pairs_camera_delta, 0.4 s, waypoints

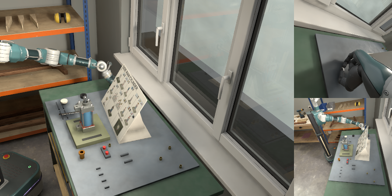R -206 -35 2062, -4 83 55, 95 21 -24, 3, tips 18 33 106, 18 58 108, 6 44 63, -10 41 57, -22 41 51. Base. Camera 1920, 6 -83 -56

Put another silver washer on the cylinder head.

position x=-1 y=-11 z=-7 rotation rx=+0.2 ry=-0.3 rz=+0.4 grip=-3 thumb thumb_x=+0 thumb_y=+4 thumb_z=-2 index index_x=+1 index_y=-5 index_z=-3 middle middle_x=+0 middle_y=+1 middle_z=-1 ring ring_x=+0 ring_y=+2 ring_z=-1 little little_x=+0 little_y=+1 little_z=+0 | base forward=+0 left=+0 turn_left=+0.0
